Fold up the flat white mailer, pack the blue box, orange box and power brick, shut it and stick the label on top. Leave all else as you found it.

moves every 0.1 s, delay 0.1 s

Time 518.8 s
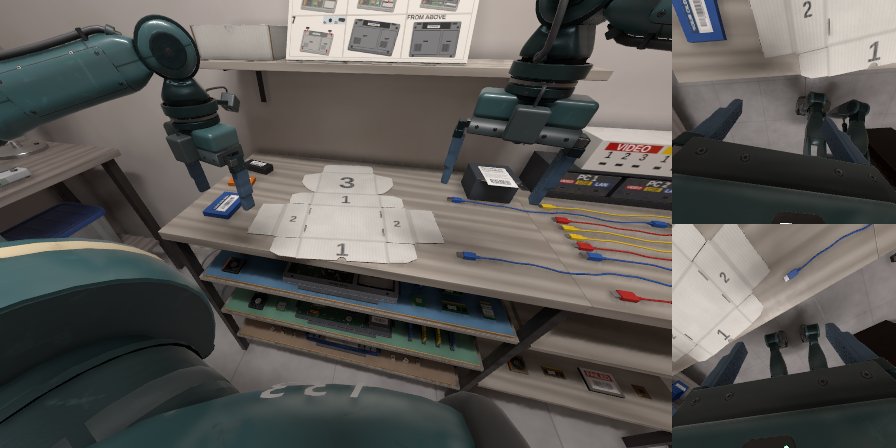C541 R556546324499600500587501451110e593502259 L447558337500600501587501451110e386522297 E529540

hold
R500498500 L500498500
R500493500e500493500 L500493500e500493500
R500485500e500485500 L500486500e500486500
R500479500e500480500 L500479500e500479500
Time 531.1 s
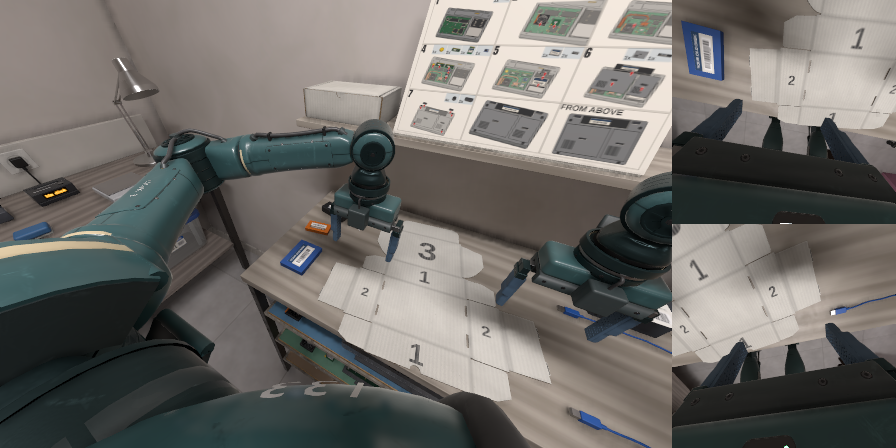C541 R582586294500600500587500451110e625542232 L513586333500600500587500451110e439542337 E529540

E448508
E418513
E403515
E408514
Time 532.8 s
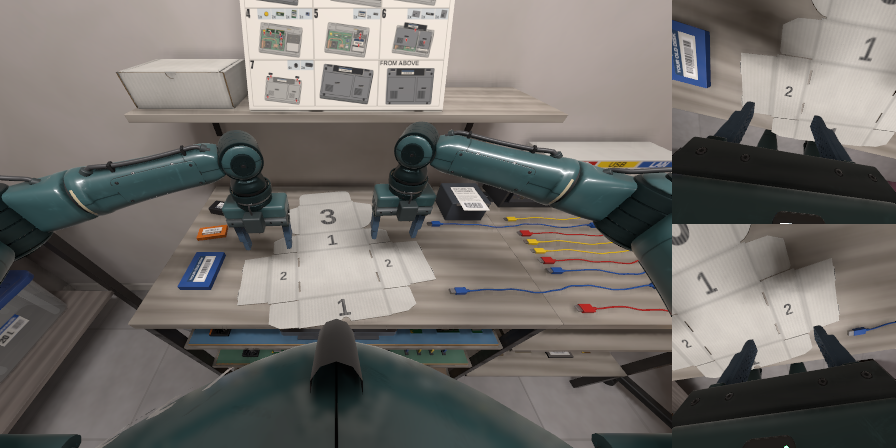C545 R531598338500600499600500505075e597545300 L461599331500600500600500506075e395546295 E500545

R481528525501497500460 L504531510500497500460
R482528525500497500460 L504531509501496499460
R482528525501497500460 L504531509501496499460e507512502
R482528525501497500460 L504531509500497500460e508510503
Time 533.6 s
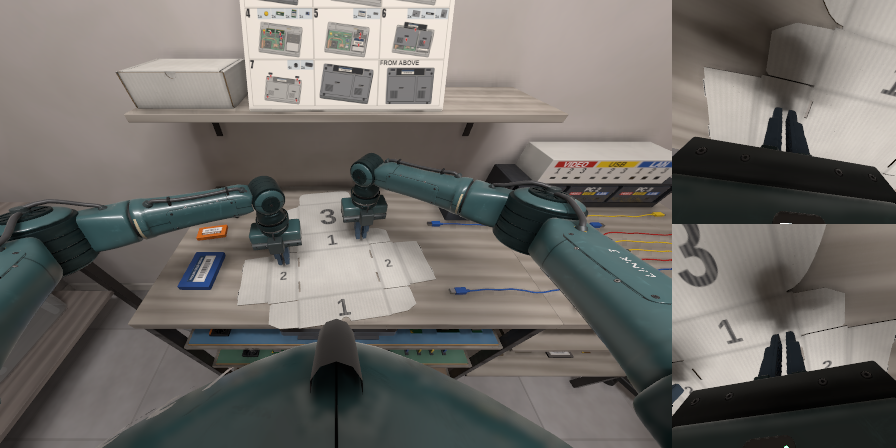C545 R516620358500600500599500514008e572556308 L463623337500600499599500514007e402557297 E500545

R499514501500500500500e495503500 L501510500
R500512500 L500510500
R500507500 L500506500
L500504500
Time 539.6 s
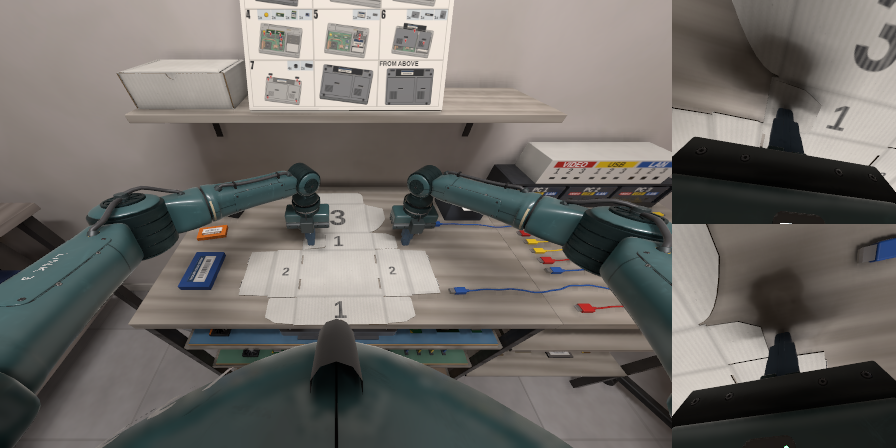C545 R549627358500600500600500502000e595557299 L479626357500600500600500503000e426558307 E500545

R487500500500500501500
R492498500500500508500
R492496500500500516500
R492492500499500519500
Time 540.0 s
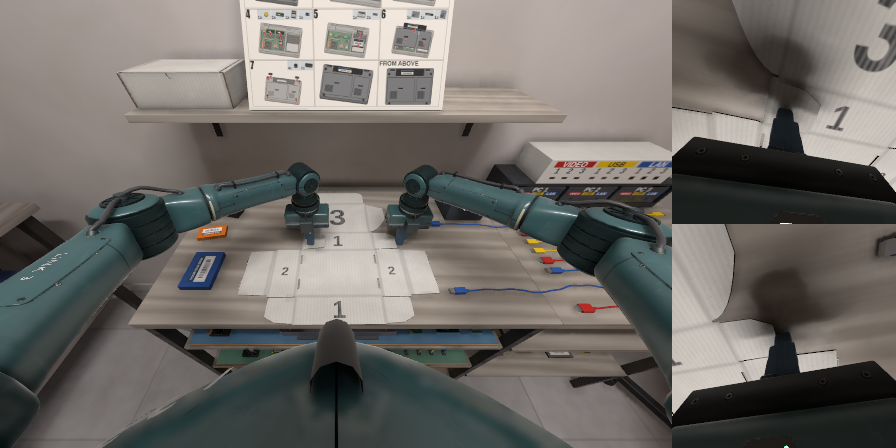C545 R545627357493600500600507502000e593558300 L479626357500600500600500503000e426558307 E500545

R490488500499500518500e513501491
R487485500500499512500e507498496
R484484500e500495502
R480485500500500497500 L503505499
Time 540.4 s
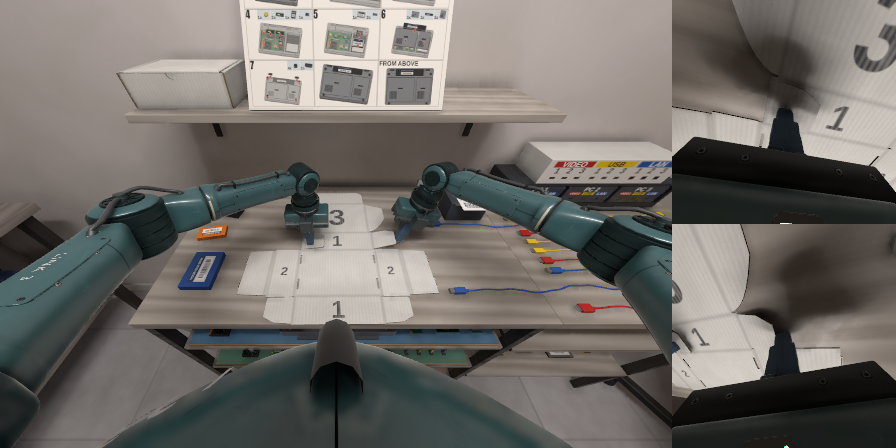C545 R543621358474597500597526502000e599559296 L478626358499600500600501503000e425558307 E500545

R476487500500500490500
R467492499500499487500
R463498499500499486500
R465501500500500488500
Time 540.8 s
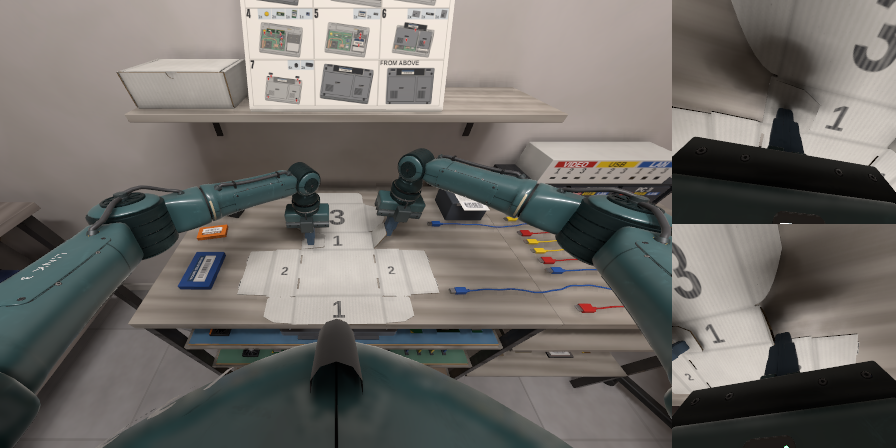C545 R533616357489599500599511502000e592555302 L479626358500600500600500503000e426558307 E500545

R469506501500500492500
R476512501500500496500
R483517500 L502501499
R491518500 L503482500
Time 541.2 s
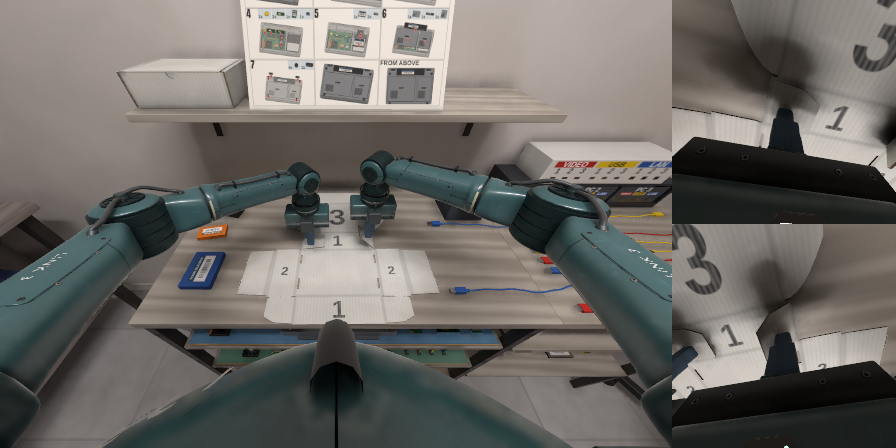C545 R522618357500600500600500502000e577555307 L479626358500600500600500503000e426558307 E500545

R496516500 L504462500e496478504
R499512500 L500455495
R500509500 L494464486500501500500
R501506500 L484482473
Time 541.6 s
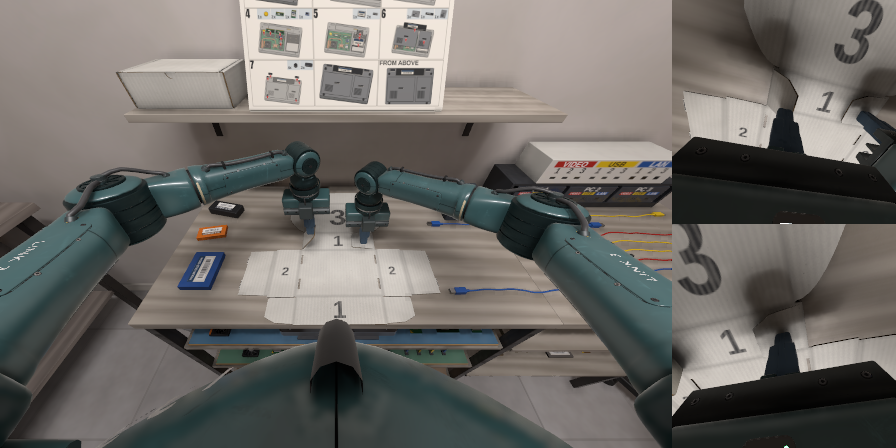C545 R519625357500600500600500502000e574558307 L480613356500600500600500503000e424551308 E500545

R501502500 L476498462
R500483500e504488502 L472509457
R500461498 L472514457
R500455490 L472517458500500501500
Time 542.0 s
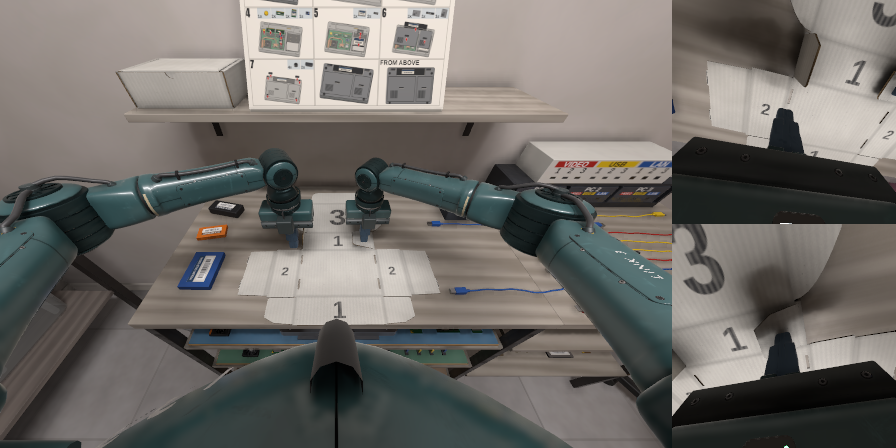C545 R519620357500600500600500502000e575556307 L470611339501600500600499502000e408551302 E500545

R500466479 L471518459
R500485465 L472519459e467502474
R500501453 L472519459
R501513448 L474519463
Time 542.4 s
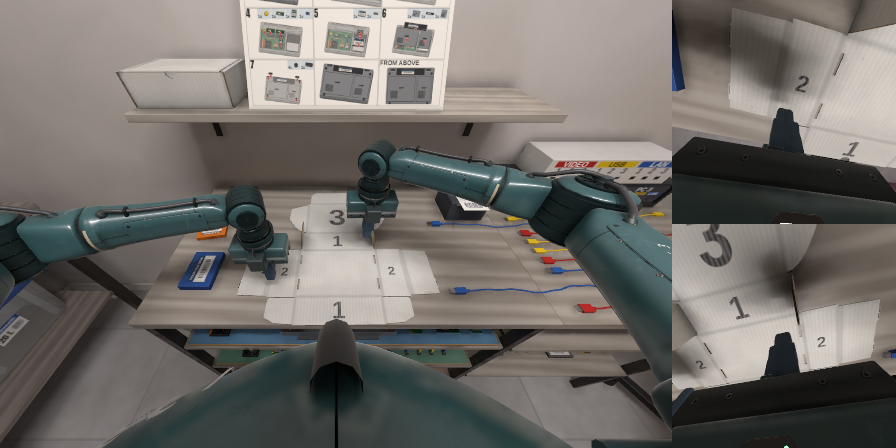C545 R519609345500600501600500502000e582550307 L458619321500600501600500502000e393553291 E500545

R501520448e518510490 L478519468
R501523449 L487518481
R501523450 L496516494
R501523454 L499511500
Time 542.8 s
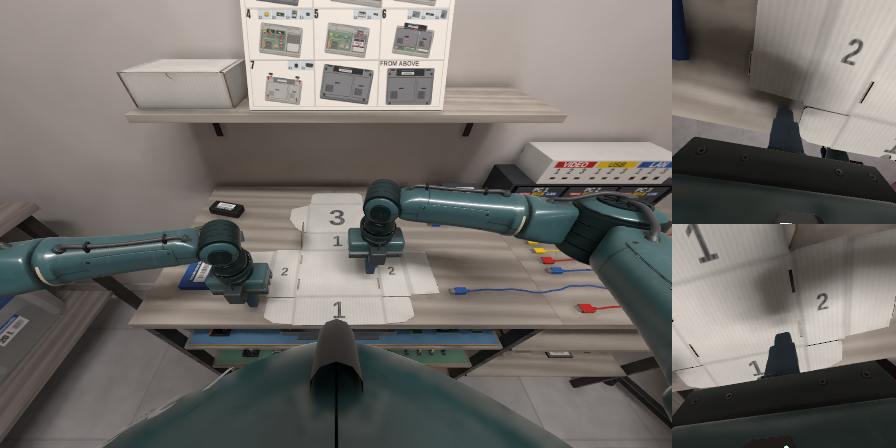C545 R519616326500600501600500502000e591555302 L450626310500600500600500502000e383555281 E500545

R500522460
R500520475
R500517491 L500502500
R500511499
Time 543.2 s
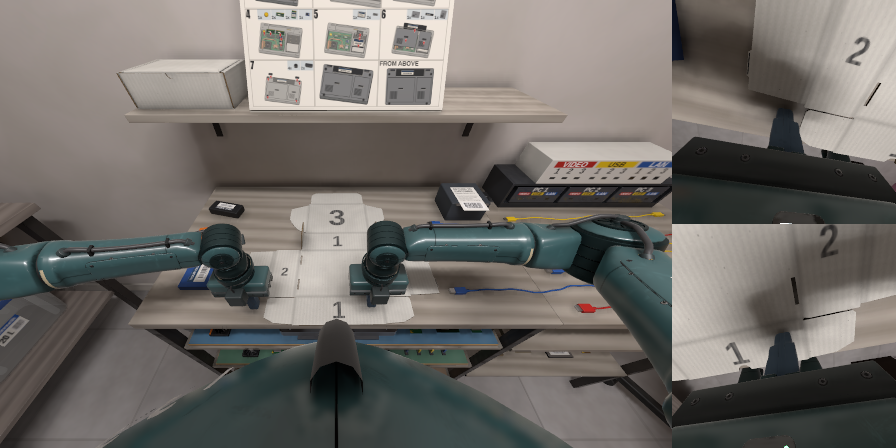C545 R520626309500600501600500502000e594561299 L450628310500600500600500502000e383556281 E500545

hold
hold
L507501498
L514501496
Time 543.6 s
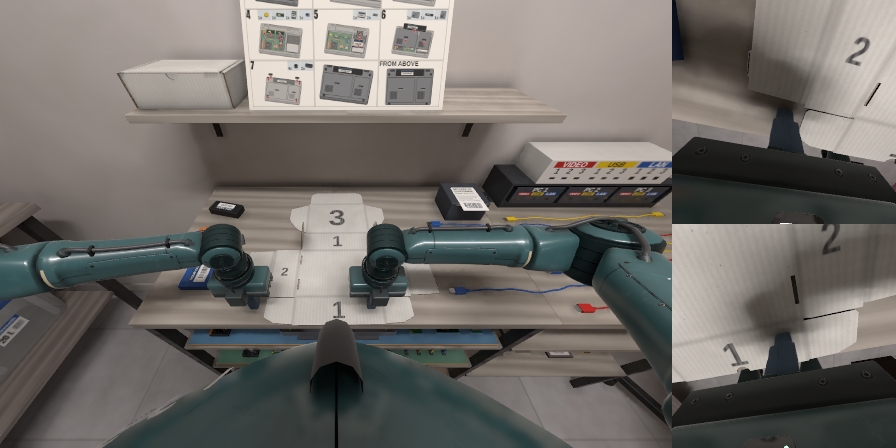C545 R520626309500600500600500502000e594562298 L450628310499600500600501502000e384556281 E500545

L517501496
L513500498500500498500
L508498500499500491500
L507496500499500484500
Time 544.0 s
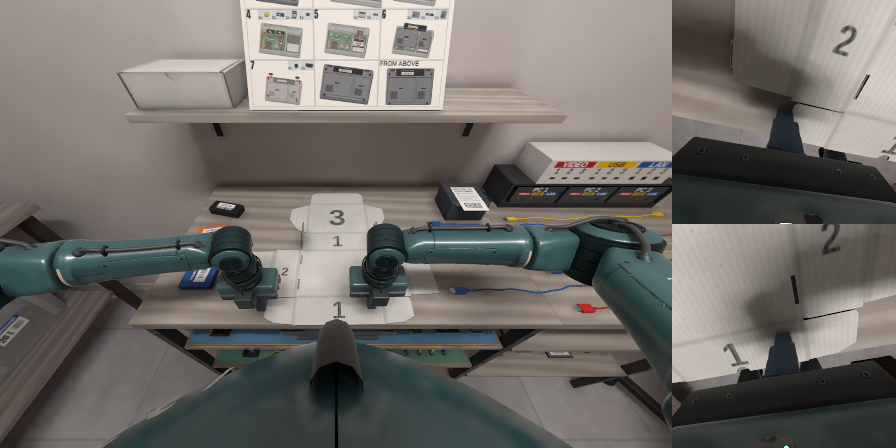C545 R520626309500600500600500502000e594562298 L455628308501600500600499502000e386558284 E500545

L509491500500500481500
L511487500501500481500
L513484501501500487500
L516483501500501495500
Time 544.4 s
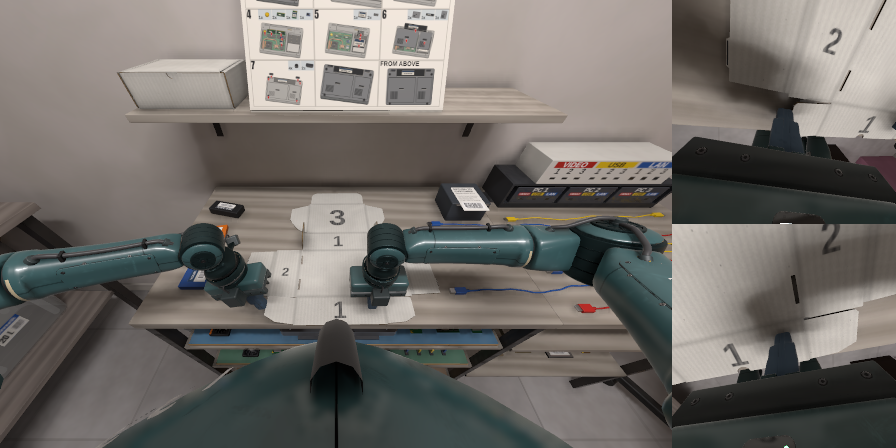C545 R520626309501600500600499502000e594562298 L456624308524597501597476503000e379556275 E500545

L520484501500501503500
L524487500500501509500e524498533
L532492500500501512500
L535497502500500514500
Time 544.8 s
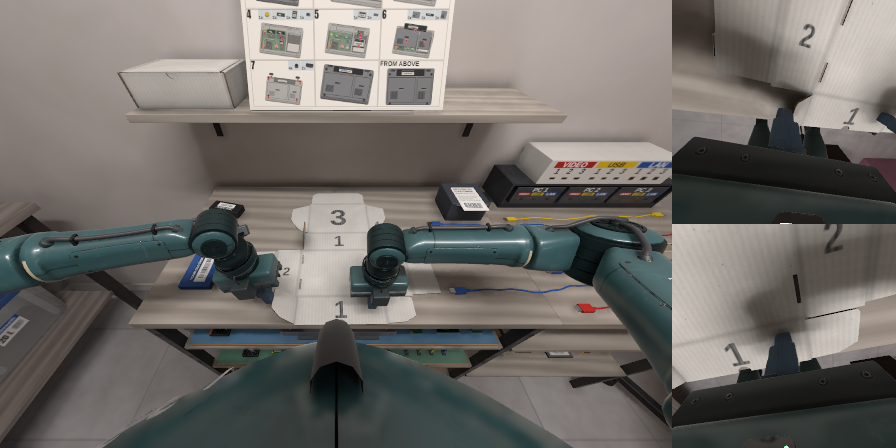C545 R520626309501600500600499502000e594562299 L462618308519598500598481502000e383555281 E500545

L534500501500500512500
L532505501500500508500
L525512501500500504500
R499504501 L517517501
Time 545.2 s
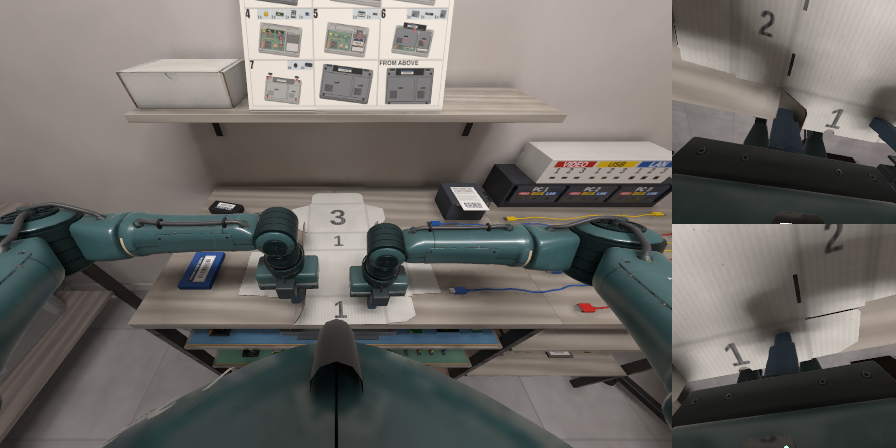C545 R520626309500600500600500502000e594562298 L478619309500600500600500502000e402557298 E500545

R505497501e506493499 L509518501
R515490501 L504516501
R530489501 L501512500
R543495501 L500509499
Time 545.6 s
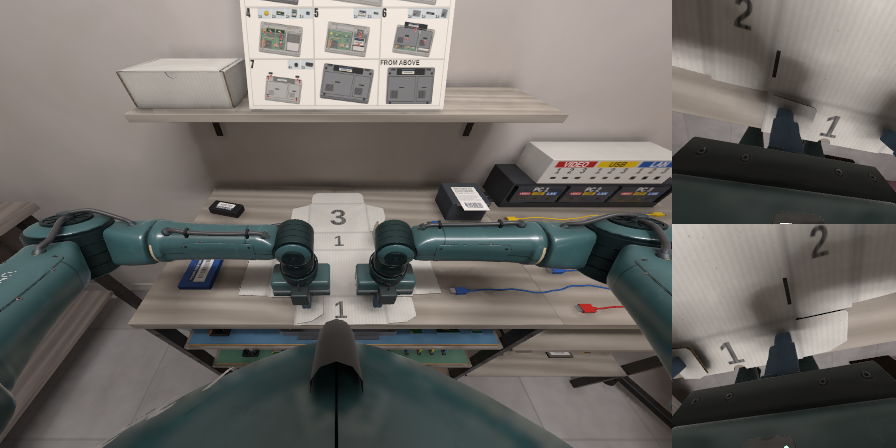C545 R525624309500600500600500502000e597559297 L482626309500600500600500502000e408561299 E500545

R549499502 L500506500
R548501502
R543502501
R535505501
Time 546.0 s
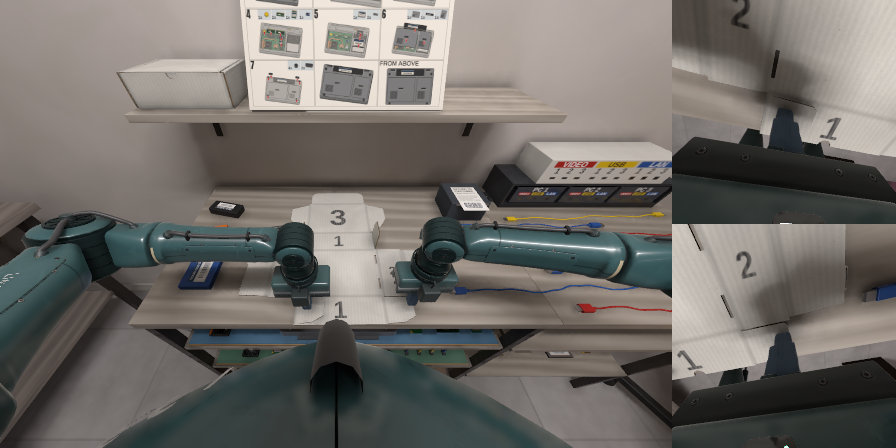C545 R543623310500600500600500502000e613555285 L481626309500600500600500502000e408562299 E500545

R521510501
R507513500
R501509500
hold
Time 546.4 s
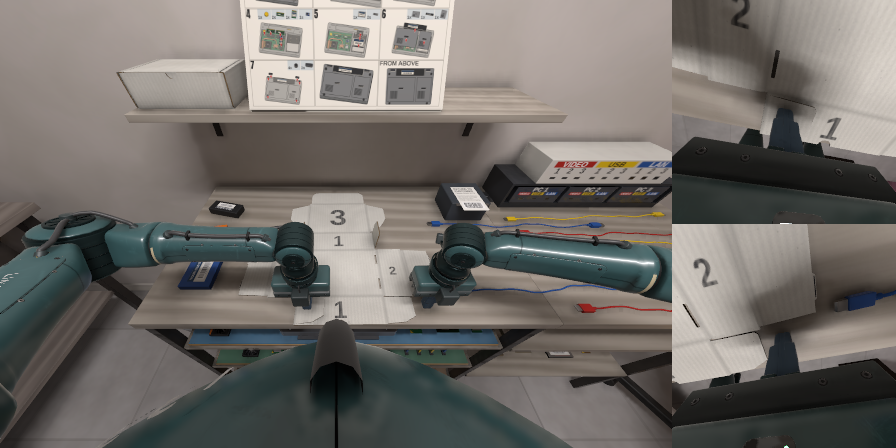C545 R552627310500600500600500502000e619555278 L481626309500600500600500502000e408562299 E500545

hold
R490502500
R482501500e489502514
R480501500
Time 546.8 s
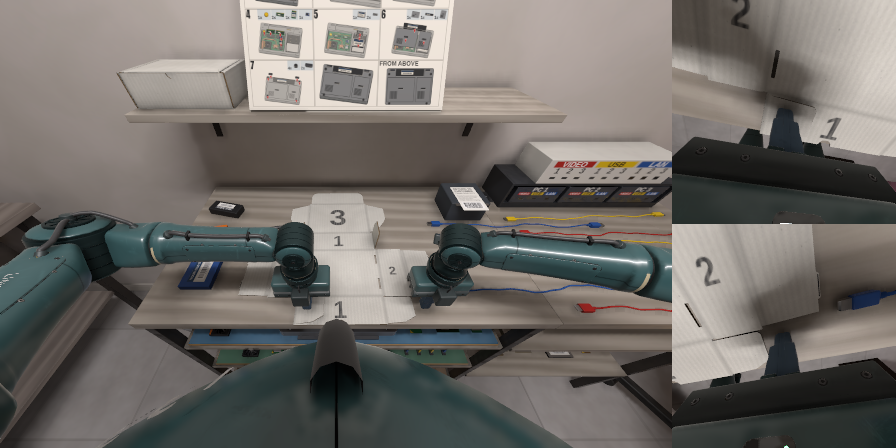C545 R550627310500600500600500502000e618555279 L481626309500600500600500502000e408562299 E500545

R486500500500501502500
R492498500499500508500
R493495500499500516500
R492491500500500520500
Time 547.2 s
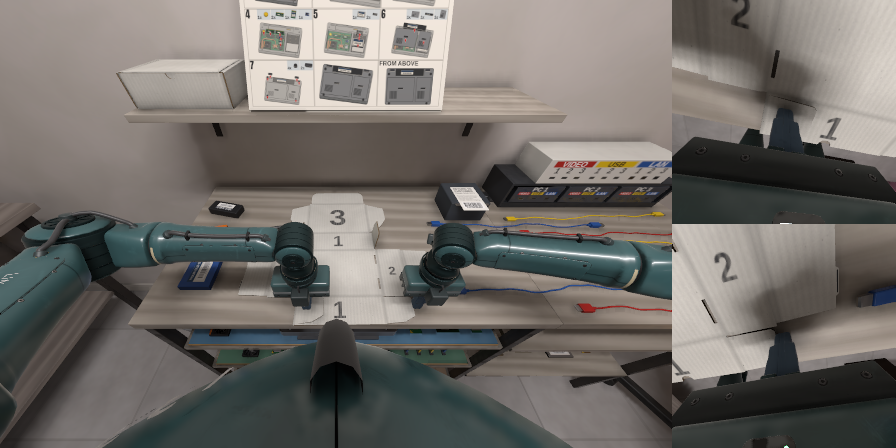C545 R546627309494600499600506501000e616555282 L481626309500600500600500502000e408562299 E500545

R490487500500500519500
R487485500500499512500
R484484500
R480484500500499497500
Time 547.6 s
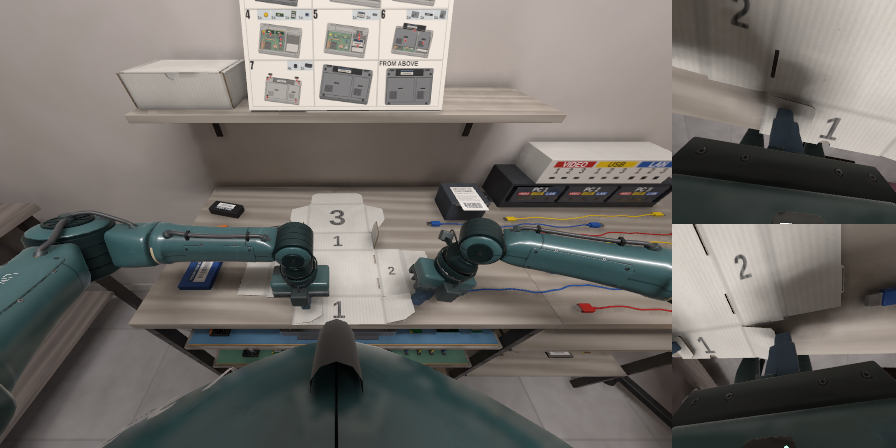C545 R545622309475597499597525501000e622553273 L481626309499600500600501502000e408562299 E500545

R476487500500500491500
R467493500501500487500
R465496500501500485500e455502548 L501505499
R466500500500500488500e455502541
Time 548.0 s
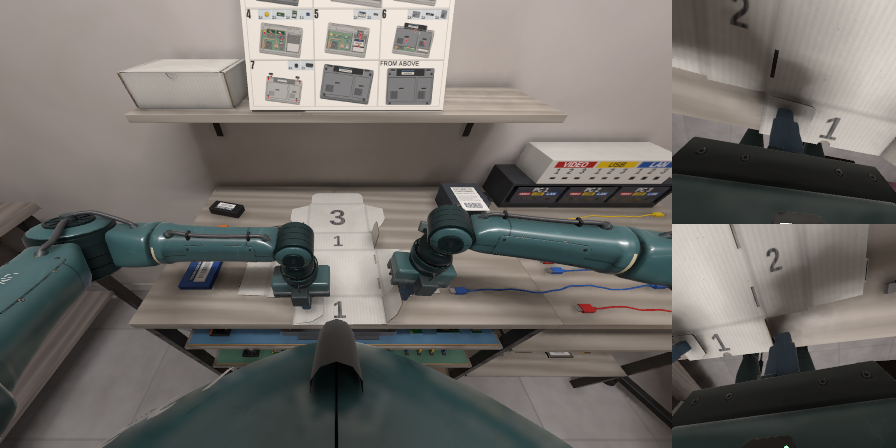C545 R534616309490599500599510501000e614554285 L481626309500600500600500502000e408562299 E500545

R469506501500500492500e460505530
R476513500
R483517500 L501502499501500500500
R491518500 L502485500506500500500
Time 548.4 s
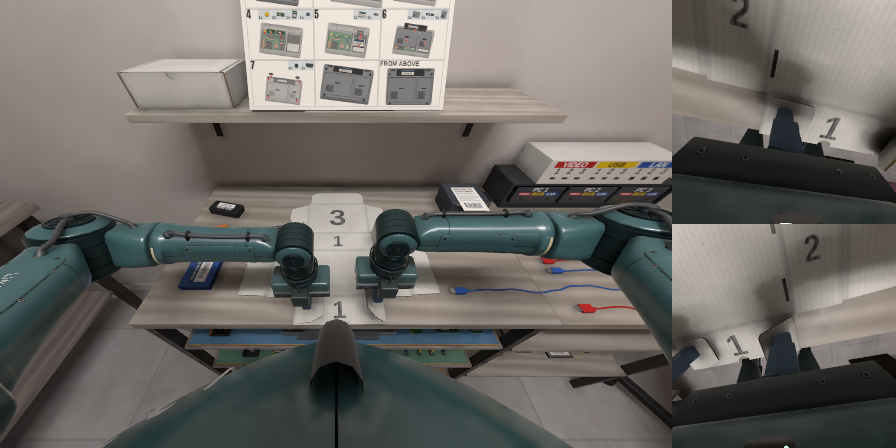C545 R522620309500600500600500501000e597556299 L481626309500600501600500502000e408562299 E500545

R496516500 L503465500512500500500
R499512500 L503453501516500500500e499477507
R500509500 L501456501517500500538e500476507
R500506500 L493473502516500500500e496485501
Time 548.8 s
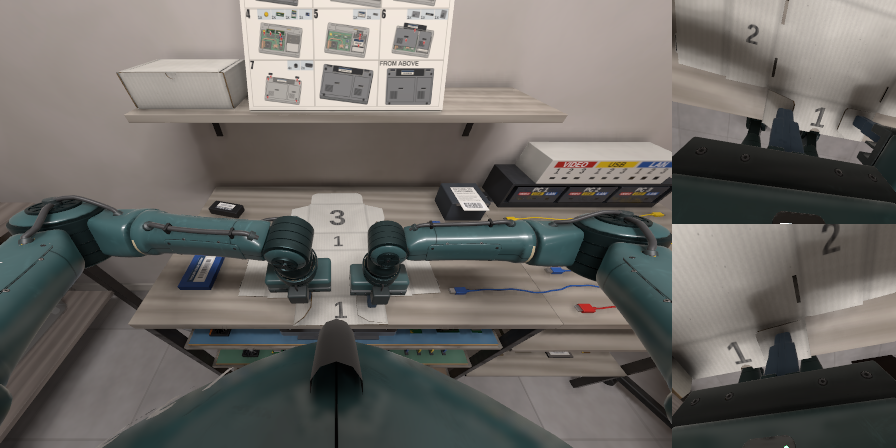C545 R520625309500600500600500501000e594560299 L482611309500598519600500502000e408556301 E500545

R501502500 L485492503515500501500e489494496
R500486500 L482501503515500500500
R500467500 L483500502514500500500
R499457502500499500500 L489499501508500500500
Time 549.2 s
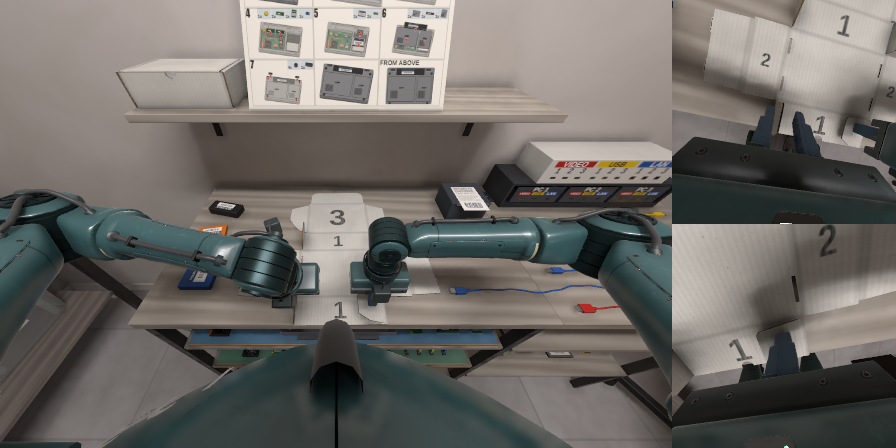C545 R520621309499600500600501501000e594559299 L477607310500591541600500502031e404552300 E500545

R498461505500496500500
R496475513500491499500
R494488518500488499500e492489507
R495496513500492500500e493492505
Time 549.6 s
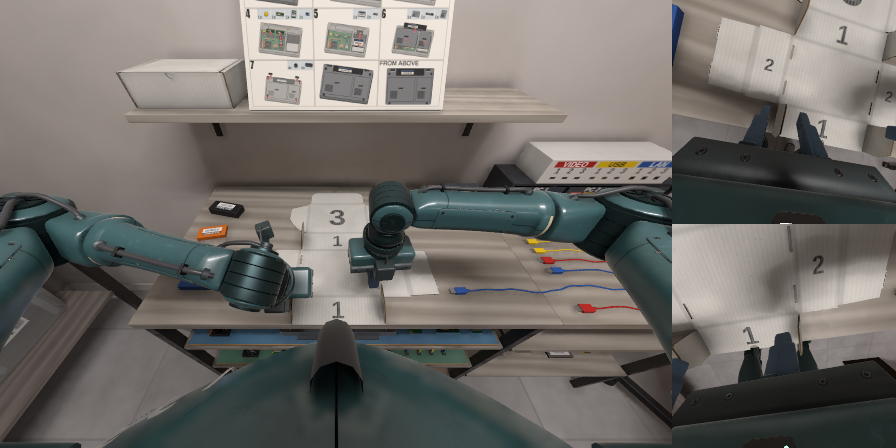C545 R519607313500600500599500511000e594551301 L475607310499589545600500502038e402552298 E500545

R499499505e499497501
hold
R500501500500500500500
hold
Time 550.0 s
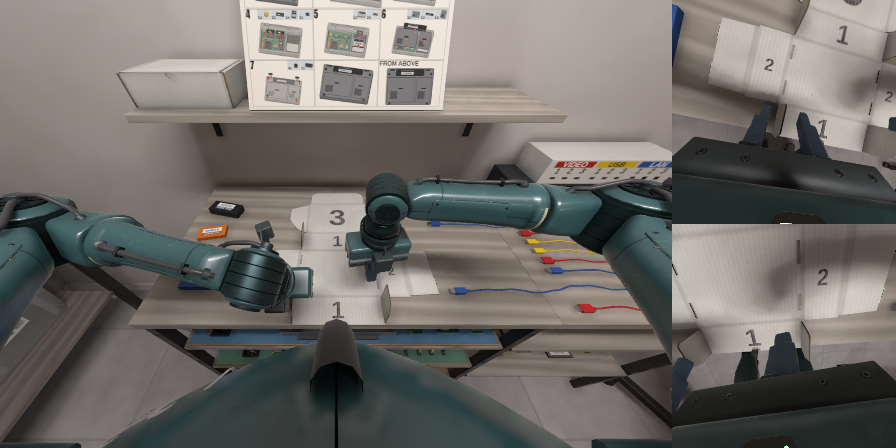C545 R518606315500600500599500515000e592550302 L475607310499589545600500502038e402552298 E500545

R500500500500499500534 L500502500501500500500
R500500500500492500500 L499511499506500500500
R499500500500485500500 L497520498512500500478
R498501500500482500500 L497523498514501500500
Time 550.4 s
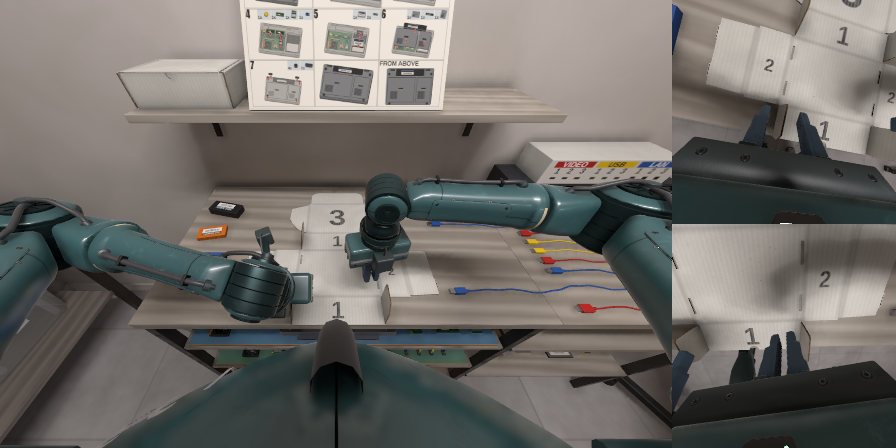C545 R518607315500600500597500523014e592550302 L474610310499586550600500502038e402554298 E500545

R498501500500481500500 L498523499514501500500
R498500500500481500500 L499522499514500500500
R498500500500481500500 L500520499513500499481e509518498
R498500500500482500500 L500512499508500499500
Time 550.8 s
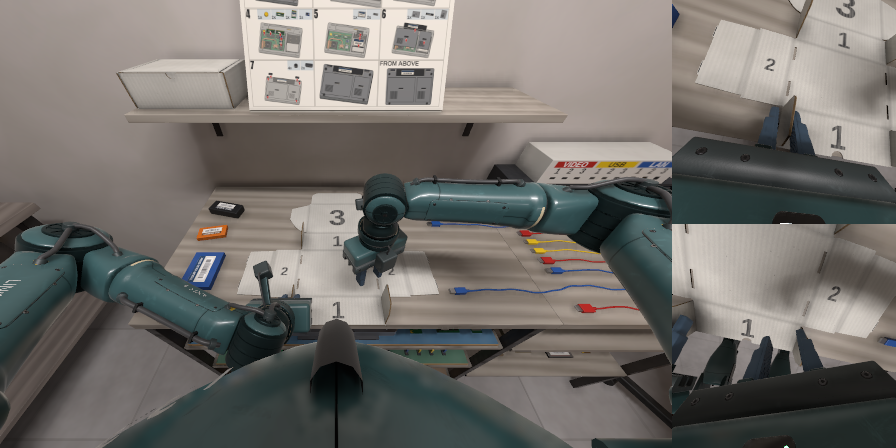C545 R517607315500600500587500550034e591549303 L473620309499574567600500500012e404563296 E500545

R498500500500482500500
R498500500500481500500
R499501500500481500500 L500500501498500500500
R499501500500482500500 L500499503492500501500
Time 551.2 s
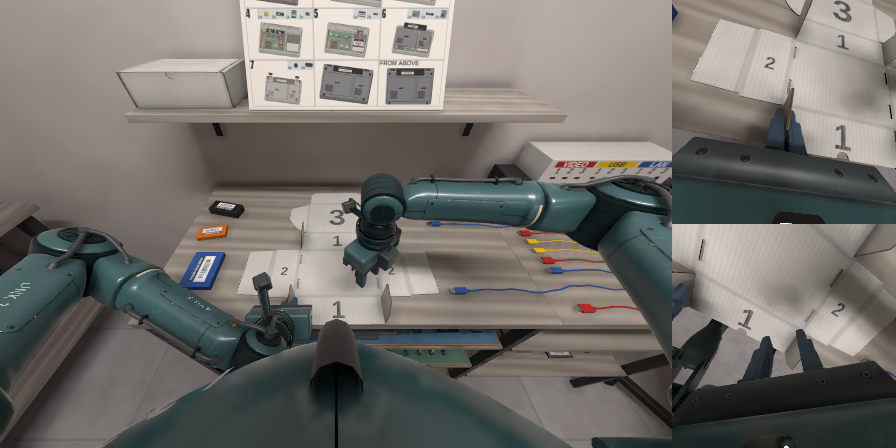C545 R516607315500600500572500570034e591549303 L473622309500571571600500500003e406566296 E500545

R498500500500482500500 L500498504485500501500
R498500500500481500500e497494502 L500497505481500500500
R498501500500481500500 L500498504480500500500
R498501500500482500500 L500498504481500500500e493482502
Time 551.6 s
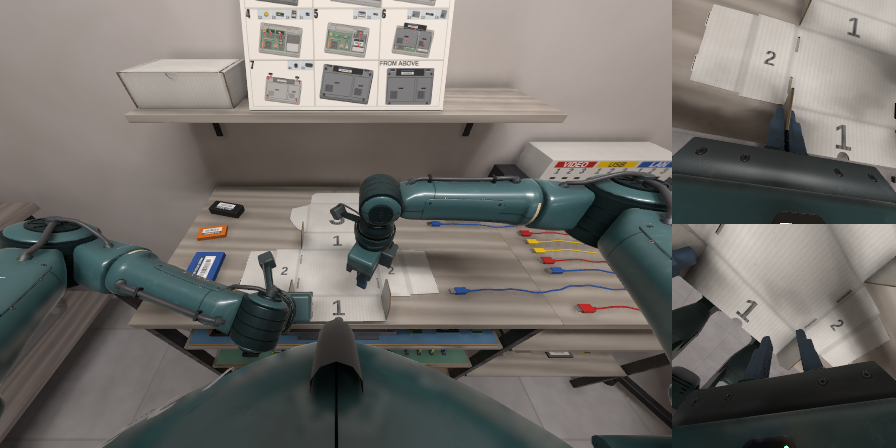C545 R515607315500600500546500589034e590548304 L473621311500585553600500501003e402561296 E500545

R498500500500482500500 L500498504480500500500
R498500500500481500500 L500499505480500501500
R498500500500481500500 L500499505480500501500
R499500500500482500500 L500500505480500500500
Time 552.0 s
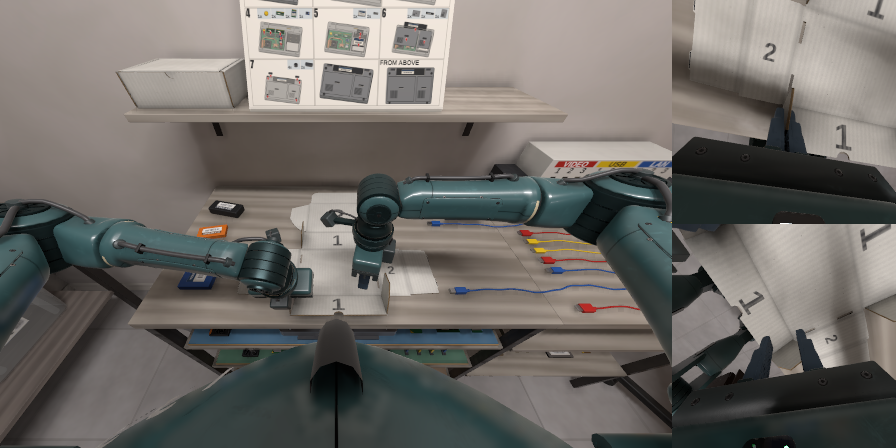C545 R515607315500600500523500597034e589547304 L473619313500595531600500501003e400554297 E500545

R499500500500483500500 L500500505480500500500
R499500500500489500500 L500500504480500500500
L500501504480500500500
L500501504480500500500
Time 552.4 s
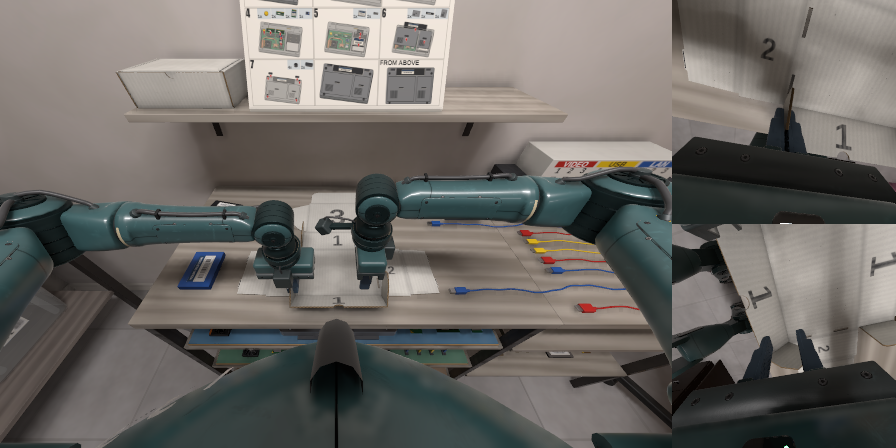C545 R514607315500600500499500600034e589546305 L473619316500600499600500501003e402552298 E500545

L501502504480501500500
L501502505480501500500e516503508
L501502505480500500500
L500503505481500500500
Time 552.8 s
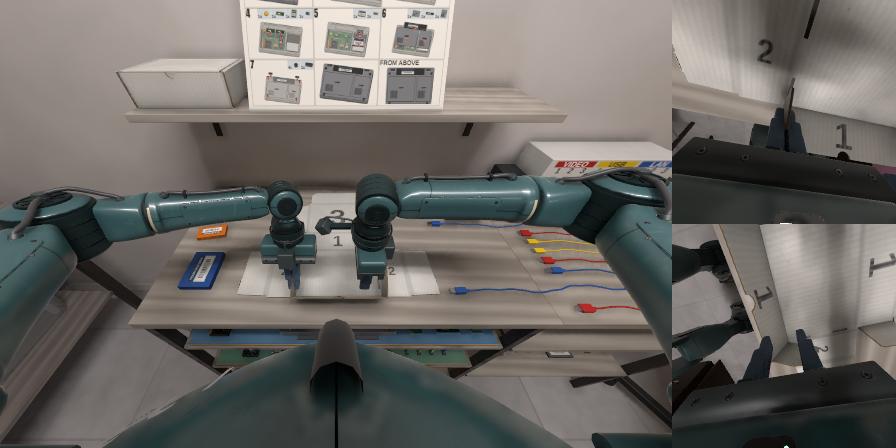C545 R514607315500600500500500600034e589547305 L473619318500595470600500500003e407554301 E500545

R500501500 L500503505481500500500
L500503505481500500500
L500504505481501500500
L500504504481501500500
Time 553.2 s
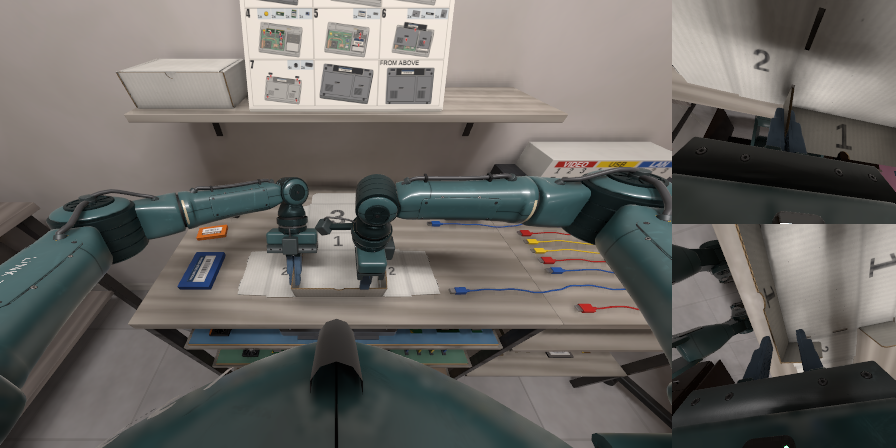C545 R514607315500600500500500600034e589547305 L473621320501583444600500501003e416557304 E500545

R500502500 L501504504482500500500
R500510500 L501503502489500500500
R500519500500500500482
R500521500
